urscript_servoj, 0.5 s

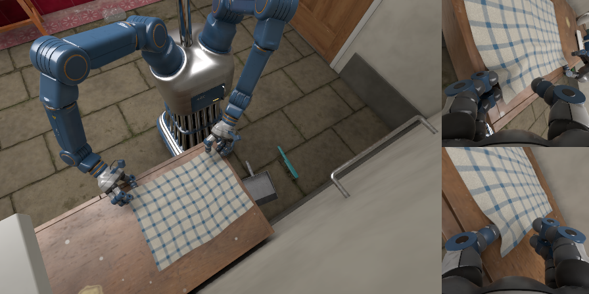R joints 50 43 -13 97 -98 -59 72, 443 -485 838, 78 37 -50, 62 -49 61, 45, tips 0 -34 116, 15 33 117, -15 33 118. L joints -21 55 -2 118 141 29 -38, 455 -131 849, 36 -68 -64, -21 -73 65, 45, tips 0 34 116, 15 -33 117, -15 -33 118. Torso joints 145. Camera 742 -346 1675, -31 26 -91, 52 85 7
servoj([0.8740, 0.7511, -0.2282, 1.7012, -1.7056, -1.0247, 1.2579]) # right
rq_move(155) # right
set_thumb([0.000, -0.034, 0.116]) # right
set_index([0.015, 0.033, 0.117]) # right
set_middle([-0.015, 0.033, 0.118]) # right
servoj([-0.3678, 0.9578, -0.0436, 2.0598, 2.4608, 0.4980, -0.6584]) # left
rq_move(156) # left
set_thumb([0.000, 0.034, 0.116]) # left
set_index([0.015, -0.033, 0.117]) # left
set_middle([-0.015, -0.033, 0.118]) # left
set_torso([0.145])

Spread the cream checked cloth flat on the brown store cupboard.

servoj([0.9076, 0.7346, -0.2487, 1.7085, -1.7360, -1.0656, 1.2528]) # right
rq_move(150) # right
set_thumb([0.000, -0.036, 0.116]) # right
servoj([-0.3496, 0.9129, -0.0667, 2.1435, 2.4453, 0.5422, -0.6773]) # left
rq_move(155) # left
set_index([0.015, -0.034, 0.117]) # left
